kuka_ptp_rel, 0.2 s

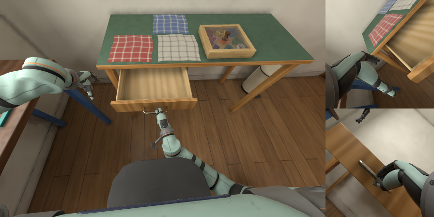R joints 4 11 -47 107 -70 -45 95, 434 -13 711, 75 14 -64, 63 12 77, 1, tips 13 34 103, 18 50 104, 3 46 104. L joints 53 76 -41 128 75 -89 91, 501 252 857, -1 0 -100, -100 0 1, 81, tips 13 10 103, 18 -89 104, 3 -90 105. Torso joints 163. Base. Head -5 50. Camera 186 -6 1255, 44 -6 -89, -9 -100 2

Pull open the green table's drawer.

R: PTP_REL {A1 -0.25, A2 0.04, A3 -0.12, A4 0.33, A5 0.01, A6 -0.08, A7 -0.18}
R: GRIP(0.0)
